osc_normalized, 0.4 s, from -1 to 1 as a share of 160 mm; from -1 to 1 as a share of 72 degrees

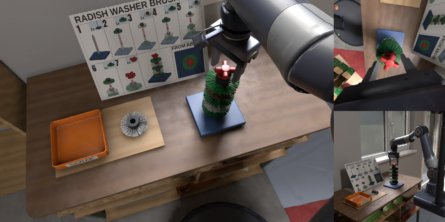R 539 -1 240, 0 0 -100, 85 53 0, 63. Base. Camera 191 171 718, 47 -1 -88, -14 -99 -6

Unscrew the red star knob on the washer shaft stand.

[-0.001, 0.004, -0.002, -0.001, -0.001, -0.623, -0.14, 0.000, 0.000, 0.000]
